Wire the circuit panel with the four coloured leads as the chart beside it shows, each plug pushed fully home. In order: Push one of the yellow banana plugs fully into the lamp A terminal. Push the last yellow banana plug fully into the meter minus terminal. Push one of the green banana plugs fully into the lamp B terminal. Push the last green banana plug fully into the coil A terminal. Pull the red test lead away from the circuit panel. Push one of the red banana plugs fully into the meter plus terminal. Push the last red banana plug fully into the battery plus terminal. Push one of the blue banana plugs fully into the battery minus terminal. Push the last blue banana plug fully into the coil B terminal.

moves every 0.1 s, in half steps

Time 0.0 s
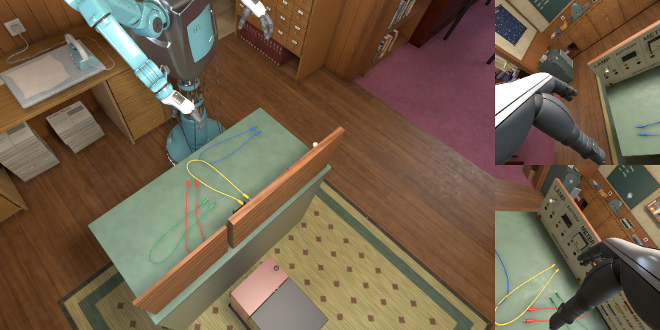C559 R453725429500600500591500459096t515488623i521606624m504606625e386628465 L512686511500600500409500541096t515512623i521394624m504394625e518646588

hold
B500497498
B501489493
B501478485
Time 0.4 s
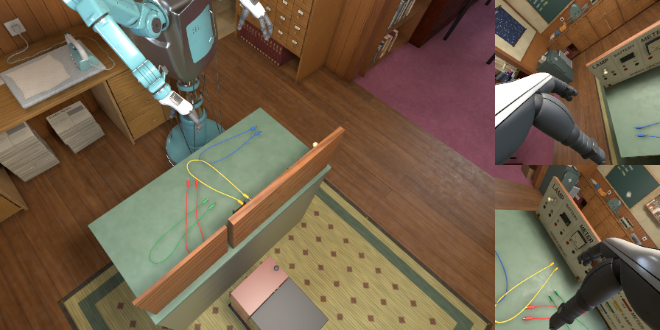C559 R450725426500600500591500458096t515488623i521606624m504606625e385628463 L511686507500600500409500542096t515512623i521394624m504394625e518646585

B501467478
B502457472
B502449467
B502444463
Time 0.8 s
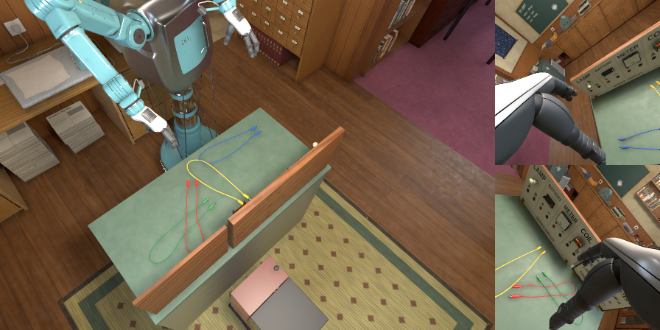C559 R429725406500600500586500450096t515488623i521606624m504606625e369628450 L497686480500600500414500550096t515512623i521394624m504394625e512646561

B502439460
B502436458
B501436457
B501438458
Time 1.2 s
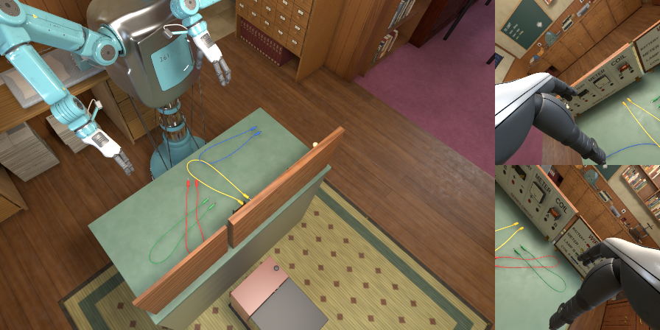C559 R395725380500600500579500439096t515488623i521606624m504606625e343628433 L472686445500600500421500561096t515512623i521394624m504394625e499646524

B502440460
B502445463
B501452468
B501460473
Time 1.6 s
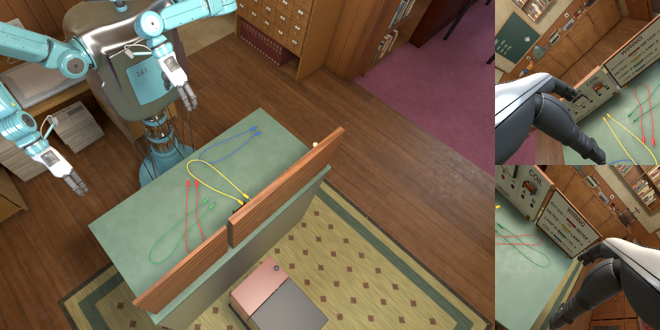C559 R365725363500600500572500431096t515488623i521606624m504606625e318628421 L449686419500600500428500569096t515512623i521394624m504394625e483646494

B501470480
B501480487
B501491494
hold
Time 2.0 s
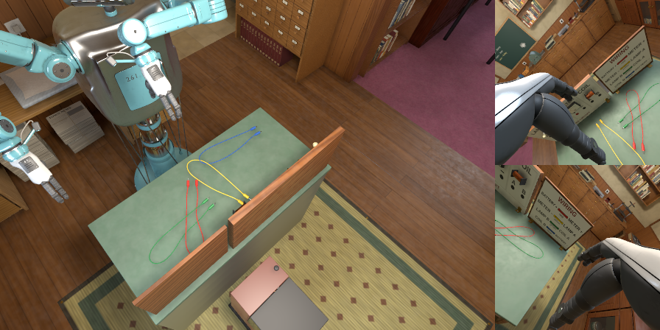C559 R356725358500600500569500428096t515488623i521606624m504606625e307628417 L441686412500600500431500572096t515512623i521394624m504394625e476646482

hold
hold
hold
hold
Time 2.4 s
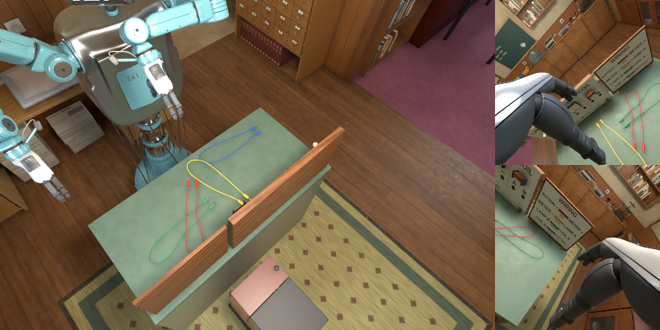C559 R356725359500600500570500428096t515488623i521606624m504606625e308628417 L442686413500600500430500572096t515512623i521394624m504394625e476646483

hold
hold
hold
hold
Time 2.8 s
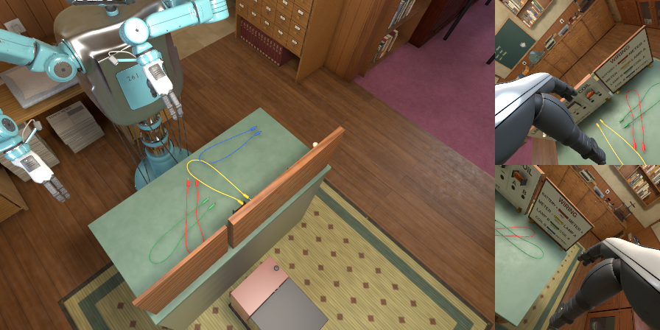C559 R356725359500600500570500428096t515488623i521606624m504606625e308628417 L442686413500600500431500572096t515512623i521394624m504394625e476646482

hold
R500504500 L500504500
R500510500e504508499 L500512500e500510498
R500522500e506518499 L500522500e502522498
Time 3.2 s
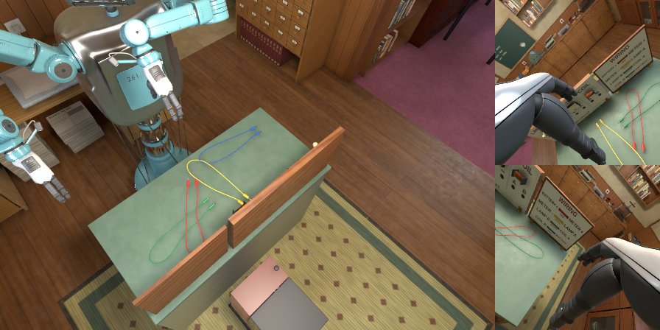C559 R356727359500600500570500428096t515488623i521606624m504606625e308628417 L442688413500600500430500572096t515512623i521394624m504394625e476647482

R500532500e508528502 L502530498e503532497
R500538500e506536501 L502538498e505538497
R500546500e505542497 L500546500e505542495
R502554500e504546491 L500554500e508546493
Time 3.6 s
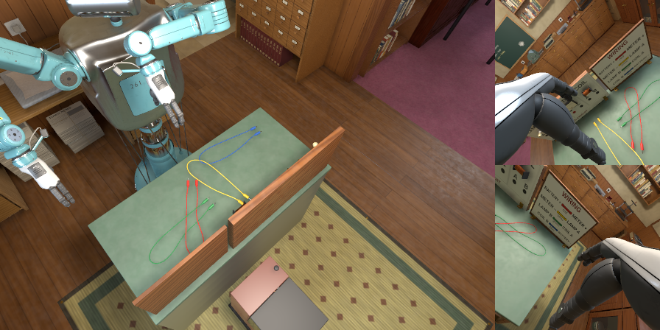C559 R356736359500600500569500428096t515488623i521606624m504606625e310636416 L442697413500600500431500572096t515512623i521394624m504394625e477655481

R502552498e504544491 L500552498e508546493
R500542498e504540499 L500542498e506542493
R500538500e503538503 L500538500e505540495
R500540502e504540501 L500540502e505540495
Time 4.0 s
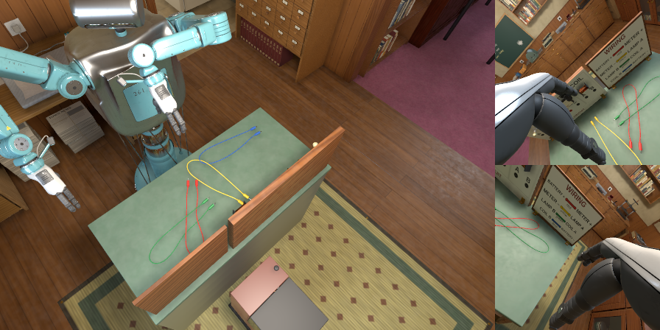C559 R356746359500600500570500428096t515488623i521606624m504606625e310645415 L442707412500600500431500572096t515512623i521394624m504394625e479664480

R500544500e502542498 L500544500e506542493
R500542498e504540499 L500542498e506542493
R500542500502500500500e504540499 L500542498502500500500e506542493
R500540500e504540501 L502540500e508540493
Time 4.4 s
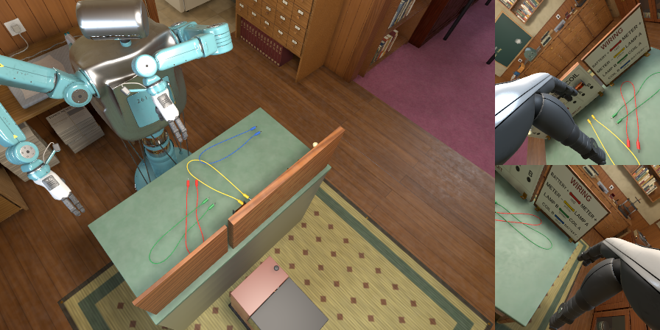C559 R356755359500600501570501428096t515488623i521606624m504606625e311653415 L442716412500600501431499572096t515512623i521394624m504394625e480673478

R500542500e504542501 L500542500e508542493
R500544500e504542501 L500544500e508544491
R500542500e503542503 L500542500e508544491
R500542500e503540503 L500542500e508542491
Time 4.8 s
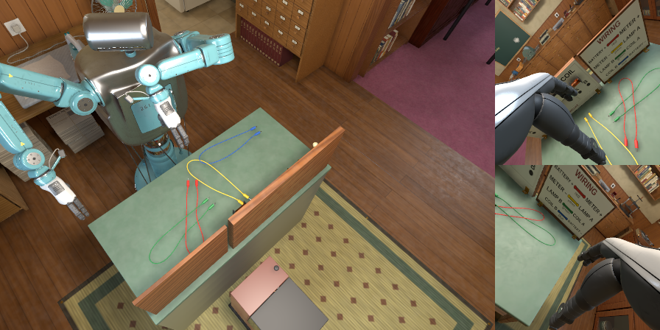C559 R356764359500600501569501428096t515488623i521606624m504606625e312662415 L442725412500600501431499572096t515512623i521394624m504394625e482682477

R500542500e504540501 L500542500e508542491
R500542500e504540501 L500542500e508542491
R500540500e505540503 L500540500e508542491
R500542500e505542503 L500542500e508542490
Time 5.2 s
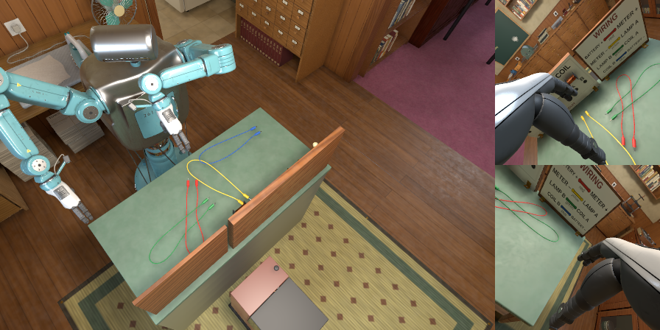C559 R356773359500600501570501428096t515488623i521606624m504606625e313671416 L442734412500600501431499572096t515512623i521394624m504394625e483691475

R500544500e504544501 L500544500e508544490
R500542500e503542503 L500542500e508542490
R500540500e501542506 L500540500e508540490
R500538500e496546509 L498538502e506540489
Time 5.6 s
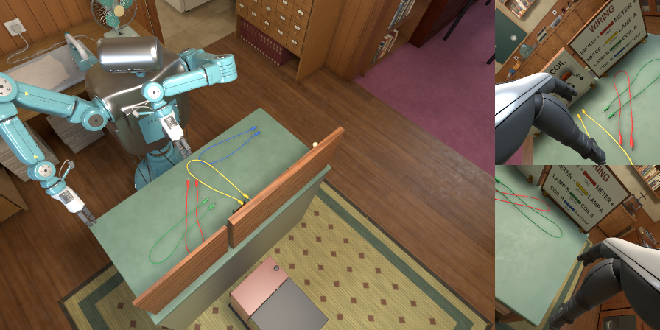C559 R356782359500600501570501428096t515488623i521606624m504606625e313681416 L442743412500600501430499572096t515512623i521394624m504394625e485700472

R500534500e497546514 L498532502e506540489
R500526502e499538516 L498524502e506532491
R500516502498500500500e496526511 L500516502498500500500e503520495
Re495510505 L498506502
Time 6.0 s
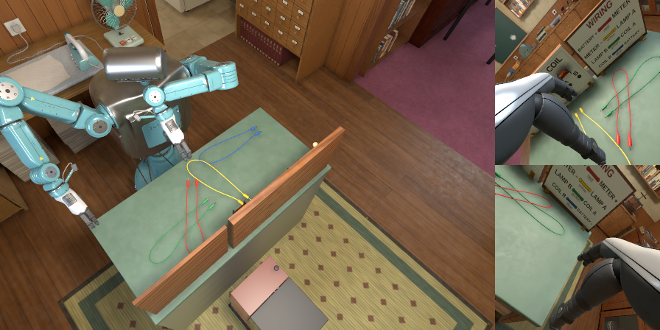C559 R357786359500600500570500428096t515488623i521606624m504606625e312689419 L442748413500600500431500572096t515512623i521394624m504394625e486707470

R498500500
hold
R500502500
hold
hold
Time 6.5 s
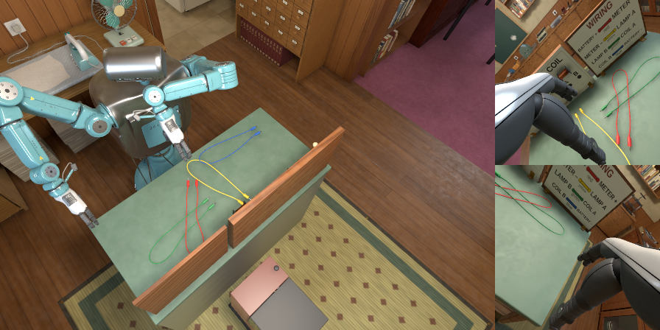C559 R356786359500600500570500428096t515488623i521606624m504606625e312689420 L442748413500600500431500572096t515512623i521394624m504394625e486707470

Li499500500m500507500
Li497500500m500533494
Li495500500m501555473
Li495500500m502550457
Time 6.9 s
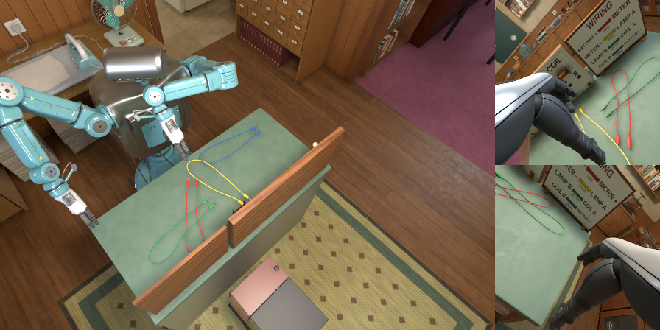C559 R356786359500600500570500428096t515488623i521606624m504606625e312689420 L442748413500600500431500572080t515512623i517395624m505440609e486707470

Lm502527461
hold
Lm500502492
Lm500501494
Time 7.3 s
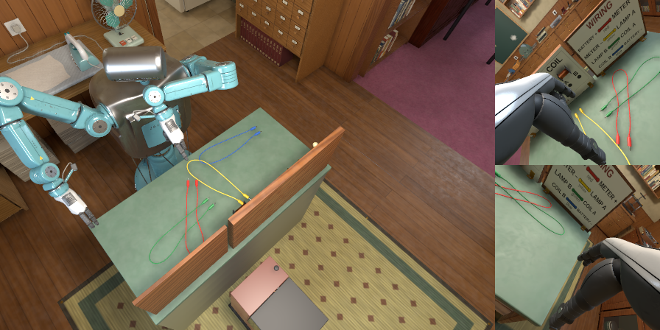C559 R356786359500600500570500428096t515488623i521606624m504606625e312689420 L442748413500600500431500572072t515512623i515395624m506456578e486707470

hold
hold
hold
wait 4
L508506502500496502500t500495502i500511502
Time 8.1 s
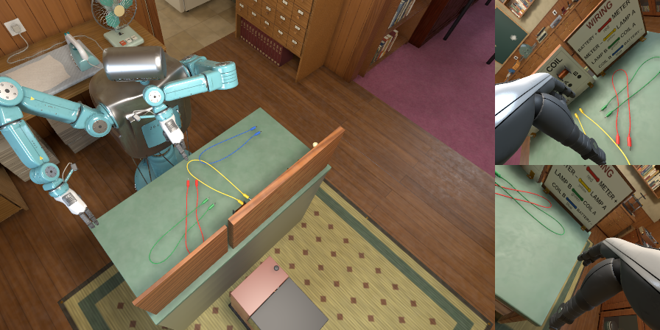C559 R356786359500600500570500428096t515488623i521606624m504606625e312689420 L442748413500600500431500572072t515512623i515395624m506457574e486707470

L518516502497492503500t500489501i500516500e512496513
L537532500492482509500t500489501i500515496e522488529
L555546501485474511500t500489499i500512489e532488540
L567556502483470513500t500490495i501512484e543508536
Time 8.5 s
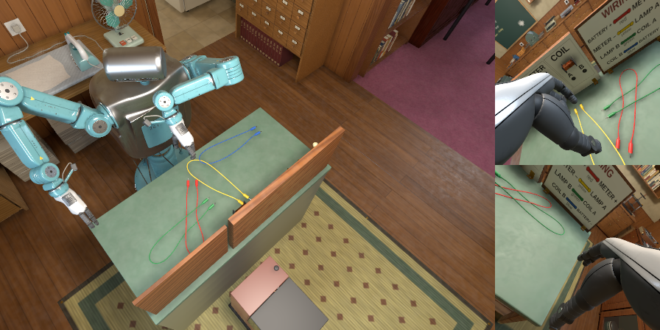C559 R356786359500600500570500428096t515488623i521606624m504606625e312689420 L451755412494599492421500561047t515498624i515417617m506457574e491705475

L569560502483468513500t500489489i501511488
L567562500481466510500t500488484i501510494
L567560500479466510500t500490487i501509498
L567560502480468508500t501489492i501506499
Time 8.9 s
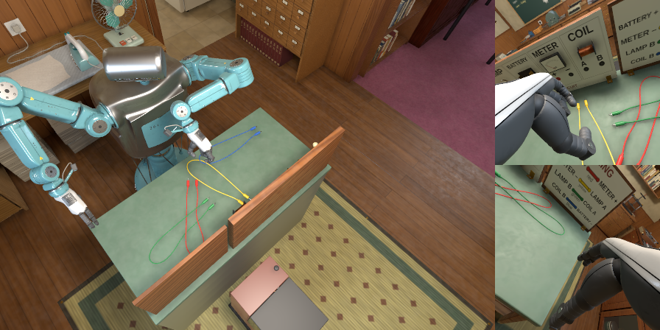C559 R356786359500600500570500428096t515488623i521606624m504606625e312689419 L465768412490596476408500539025t516483608i517430608m506457574e500712481

R500500500 L569562502480468508500t501491497i500504499
L567562500480468506500t500498499i501504499
L567562500479466504500t500492497i502513495m500500498
L567560502479466504500t500499500i500500501m500500501
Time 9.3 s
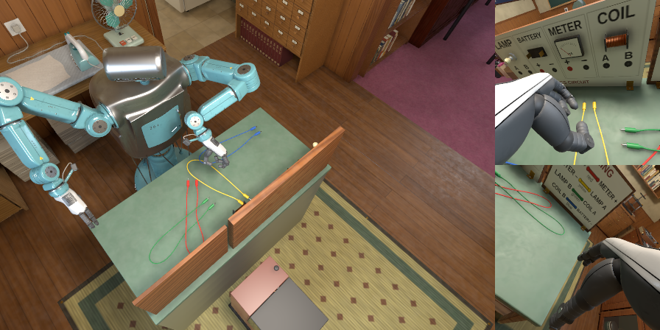C559 R356786359500600500570500428096t515488623i521606624m504606625e312689419 L480781411494591459401500516012t516475605i518439605m506457573e507722485

L567562502479468504500t501497501i499496502m500500501
L565562502477468501500
L563564501478466499500
L564564499478466497500
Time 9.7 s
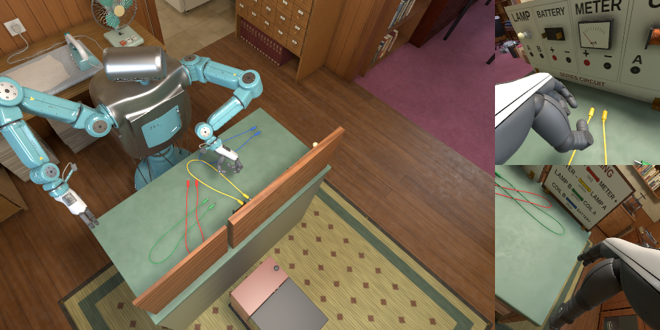C559 R356786359500600500570500428096t515488623i521606624m504606625e312689419 L494794411504583445400500492014t517474607i517432608m506457574e512733487

L562568499478468495500
L554572495478468495500
L547576492481470494500
L533572489485474495500
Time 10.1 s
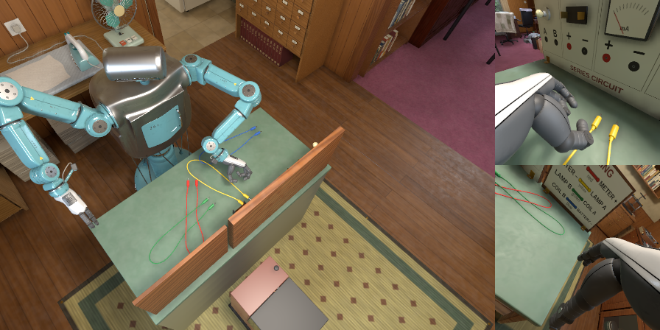C559 R356786359500600500570500428096t515488623i521606624m504606625e312689419 L506810409521574436405500470014t517474607i517432608m506457574e512746485

L521562488487480495500
L512542490491488496500
L505524495497494497500
L502510498
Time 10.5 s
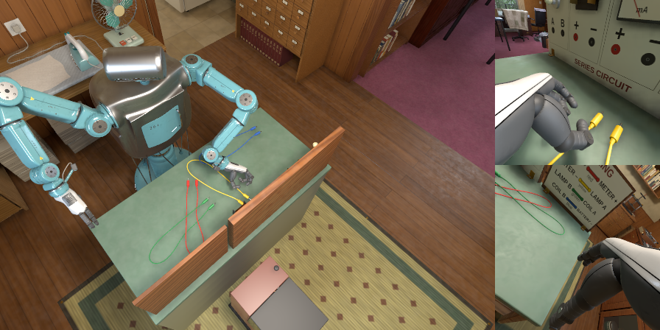C559 R356786359500600500570500428096t515488623i521606624m504606625e312689419 L509817408527570434407501462014t517474607i517432608m506457574e509755481

hold
hold
L502502490
L507508477
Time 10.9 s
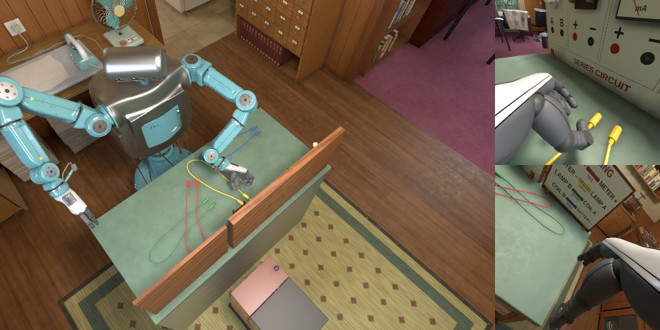C559 R356786359500600500570500428096t515488623i521606624m504606625e312689419 L509818406528570434407501462014t517474607i517432608m506457574e509755481

L510516463
L513524458
L511528468
L506526481
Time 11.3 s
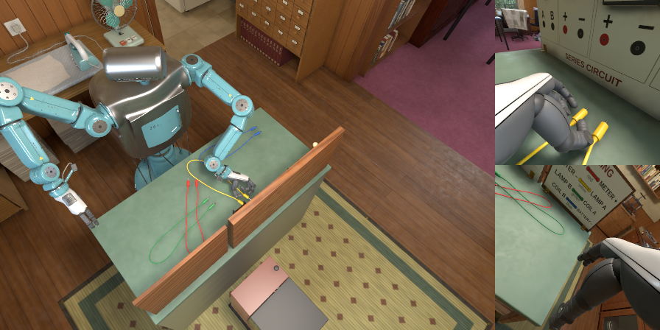C559 R356786359500600500570500428096t515488623i521606624m504606625e312689419 L511823399528570434407501462014t517474607i517432608m506457574e505758476

L502520492
L500512498
hold
hold
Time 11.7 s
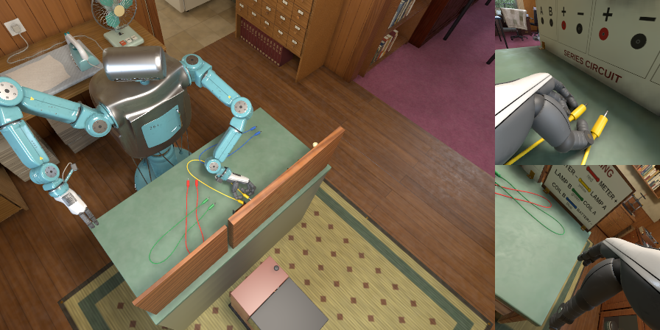C559 R356786359500600500570500428096t515488623i521606624m504606625e312689419 L512825398527570434407501462014t518474607i517432608m506457574e504760476

hold
Lt499501499
Lt500497500i501503500
L500502500t500495500i501505500
Lt500496500i500505500
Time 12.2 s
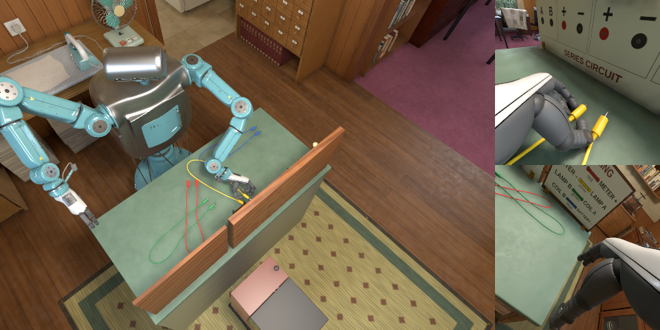C559 R356786359500600500570500428096t515488623i521606624m504606625e312689419 L512825398527570434407501462010t518471607i518436608m506457574e504760476

L500502500t500497500i500505500
Li501505500
Lt500498500i501505500
Lt500497500i501505500
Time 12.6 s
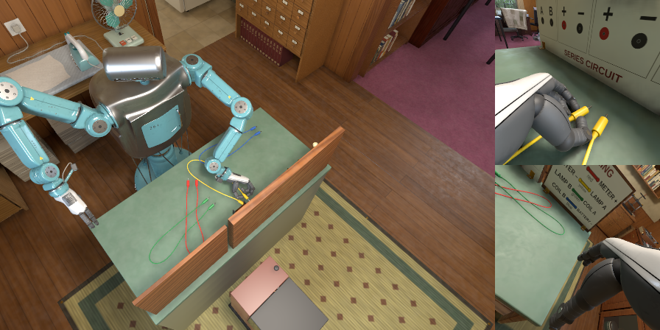C559 R356786359500600500570500428096t515488623i521606624m504606625e312689419 L512825398528570434407501462005t518469607i519441608m506457574e504760476

Lt499497500i500505500
Lt500499499i500502499
Lt500496497i501505496m500500497
Lt501491495i502508494
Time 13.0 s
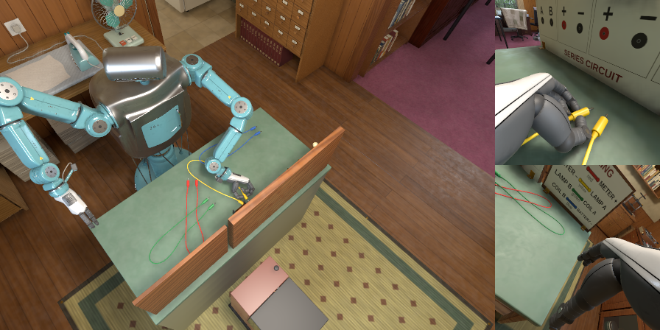C559 R356786359500600500570500428096t515488623i521606624m504606625e312689419 L512825398528570434407501462002t518467606i519443607m506456573e504760476

Lt500494497i501506496m500500497
Lt500493497i501507497m500500497
Lm500500497
Li501508497m500500497
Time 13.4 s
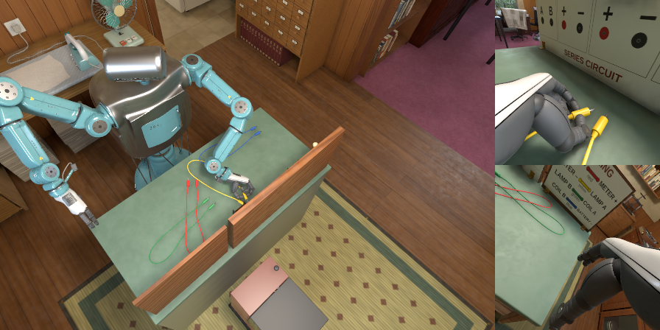C559 R356786359500600500570500428096t515488623i521606624m504606625e312689419 L511825398528570434407501462001t519466606i519443608m506456570e504760476

L500494502t500495498i501506497m500500497
L501484506500500502500i501506498m500500497
L507462516i501506497m500500497
L515442528497498503500m500500497e529454529
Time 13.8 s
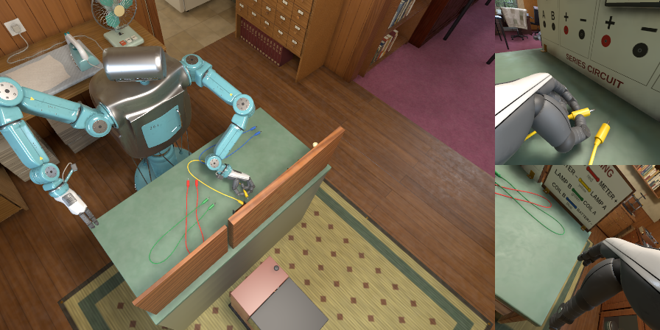C559 R356786359500600500570500428096t515488623i521606624m504606625e312689419 L512822400527570434407500462001t518466606i519443608m506456566e506757478

L528426543496494507500m500500497
L540422553497492512500
L551424560497490514500m500499499
L558428562497490516500t500494497i501507496
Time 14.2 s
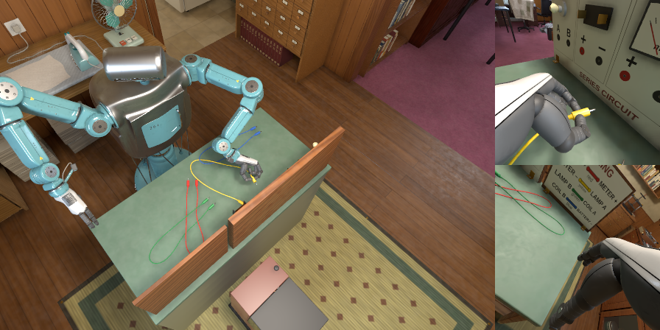C559 R356786359500600500570500428096t515488623i521606624m504606625e312689419 L521804412525570434411491456001t518466606i518444608m506455563e515746491

L566438565495488515500t500495498i501506497
L572446566495488515500t500496498
L578458568494488517500
L582468568494488517500
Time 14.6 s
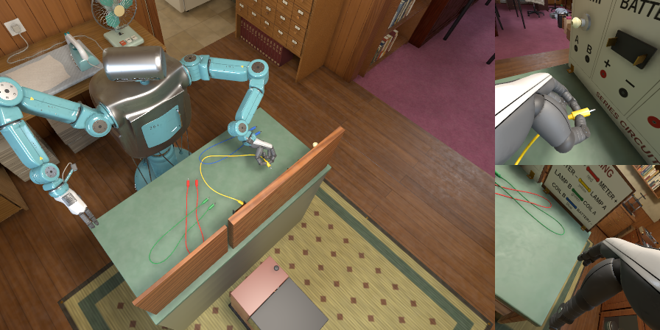C559 R356786359500600500570500428096t515488623i521606624m504606625e312689419 L537793427522571433417478449002t518466606i518443608m506455563e520740511

L586482567495490515500
L590492566493490515500e499494580
L593502565493488515500e497502573
L593508563493488515500e495510562
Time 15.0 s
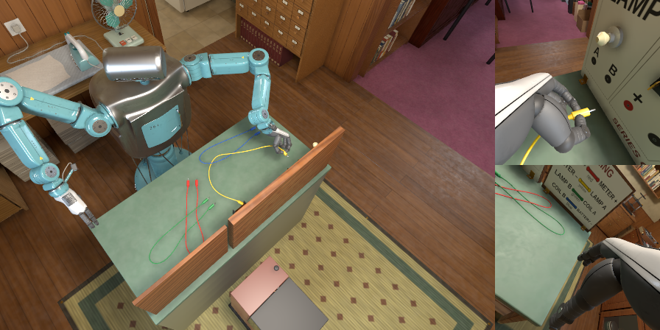C559 R356787359500600500570500428096t515488623i521606624m504606625e312689419 L556792441519569431424466445002t518466606i518443608m506455563e521739529

L594516559493488515500e494510546
L595516553491490512500
L593518542491490512500t500495498
L590520529494490511500t501494497i502507496
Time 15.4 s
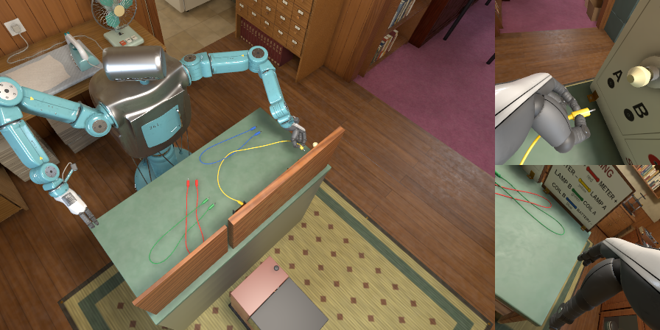C559 R356786359500600500570500428096t515488623i521606624m504606625e312689419 L576795451518567428432455442002t518466606i518443608m506455563e520742536

L576518508494492509500t501493497i502508496
L560516494494494507500t501492496i502509495
L539510490t501491496i501510494
L521504490t501490495i501511493
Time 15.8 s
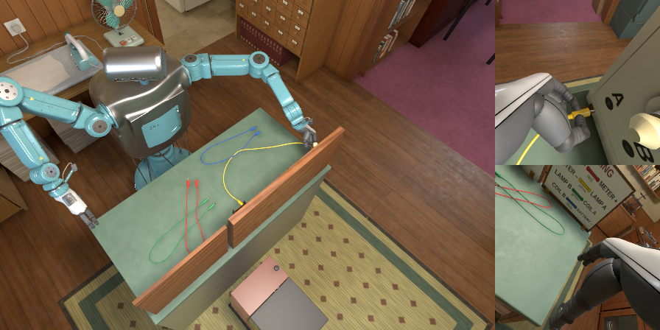C559 R356786359500600500570500428096t515488623i521606624m504606625e312689419 L587798450517565426436450441001t518466606i519444608m506455563e521744529

Lt501491496i501510494
Lt501495498i501507497m500500499
Lt501496498i501506497
L500502500
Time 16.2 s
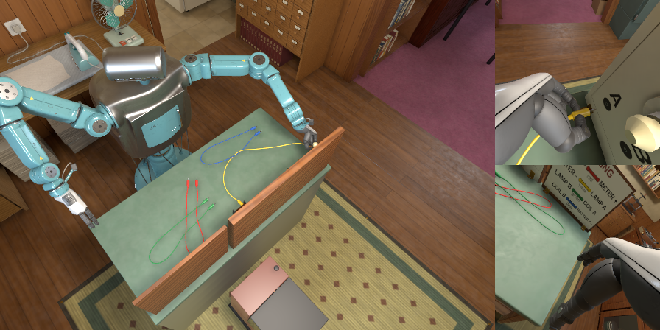C559 R356786359500600500570500428096t515488623i521606624m504606625e312689419 L588798450518566427436451441002t518466606i518444609m506455562e521744528

hold
hold
L505502497
L509502494
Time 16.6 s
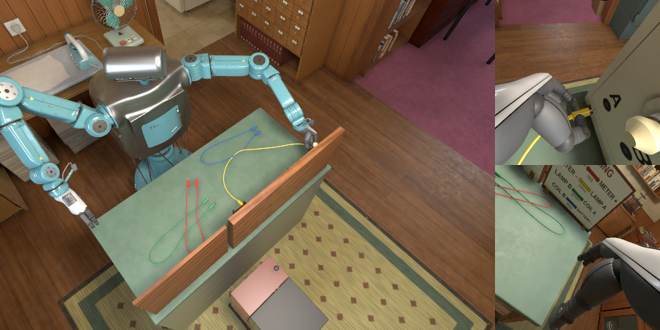C559 R356786359500600500570500428096t515488623i521606624m504606625e312689419 L588799449518566427436451441002t518466606i518444609m506455562e521744528

L517504487500502500500
L522504482
L520502482
L515500485
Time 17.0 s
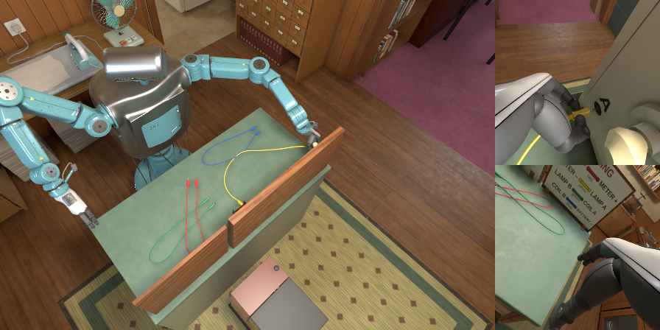C559 R356786359500600500570500428096t515488623i521606624m504606625e312689419 L592799446517566426436451441002t518466606i518444609m506455562e521745522

L510500490
L508500493
hold
Lt501494498i501507496
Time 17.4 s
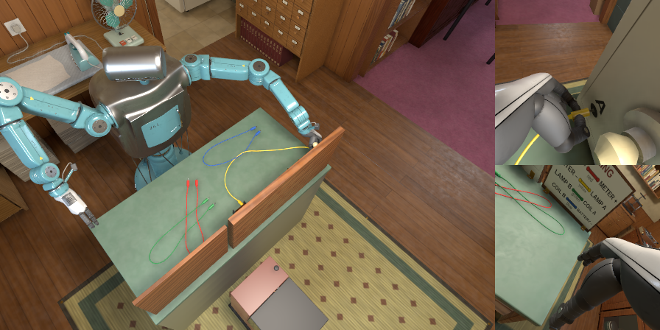C559 R356786359500600500570500428096t515488623i521606624m504606625e312689419 L593799445517566427436451441001t518466606i518444609m506455562e521746519

Lt501493497m500500501
Li502509495
Lt502489495i502511493
L503500497t503483491i504516489
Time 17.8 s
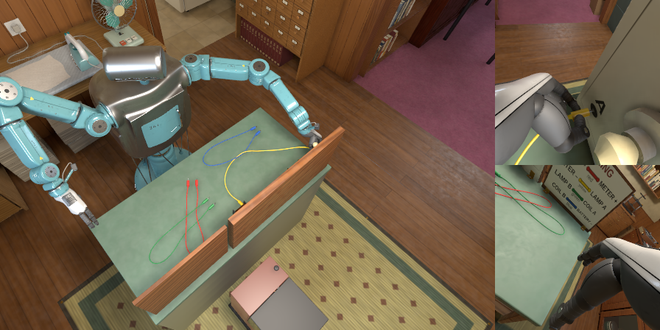C559 R356786359500600500570500428096t515488623i521606624m504606625e312689419 L594799445517566427436451441001t517466606i518444608m506455563e521746519

L503498495t503481489i504518487
L504498491500498502500i504519487
L505498487
L507498487502496502500t503481489
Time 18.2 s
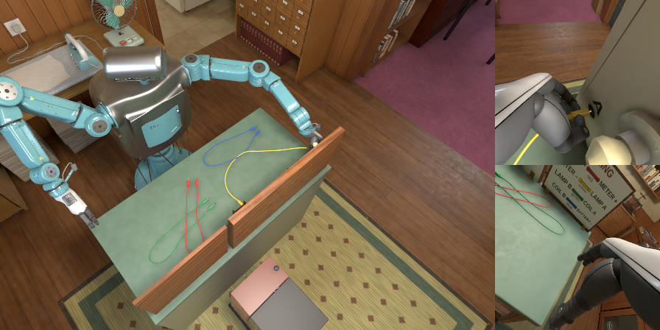C559 R356786359500600500570500428096t515488623i521606624m504606625e312689419 L594799444517566427437450440001t517465606i519444608m506455563e521746517

L507496485502494502500
L508496481502494502500
L508496481502494500500
L507496485502496500500
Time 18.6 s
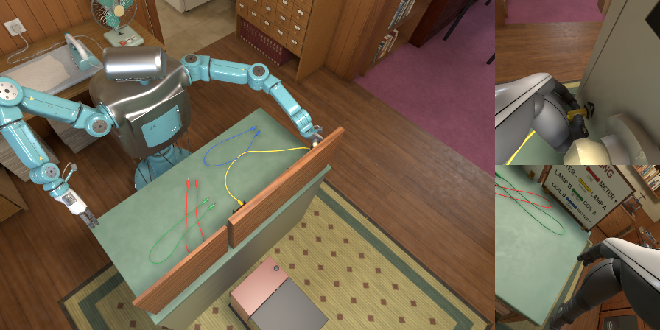C559 R356786359500600500570500428096t515488623i521606624m504606625e312689419 L596799442520568429441451436000t516464605i519444608m506455563e521746512

L506496489502498500500
hold
hold
L501500496
